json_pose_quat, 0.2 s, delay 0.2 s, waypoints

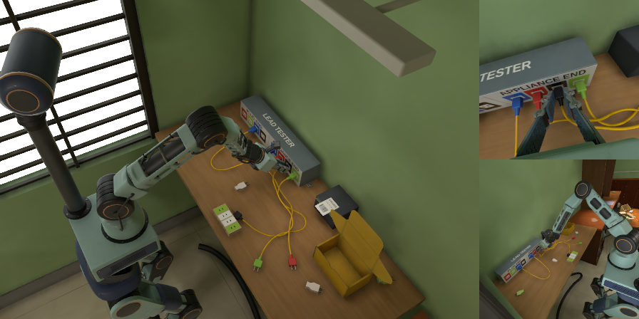R 670 5 62, 67 -3 -74, -4 -100 1, 21. Base. Camera -62 -806 1378, 35 54 -76, 85 -53 1
{"arm": {"position": [0.670, 0.005, 0.062], "rotation": [0.010, 0.933, -0.018, 0.360], "gripper": 0.021}, "base": [0.000, 0.000, 0.000]}

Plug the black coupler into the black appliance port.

{"arm": {"position": [0.693, 0.001, 0.067], "rotation": [0.015, 0.928, -0.015, 0.371], "gripper": 0.000}}
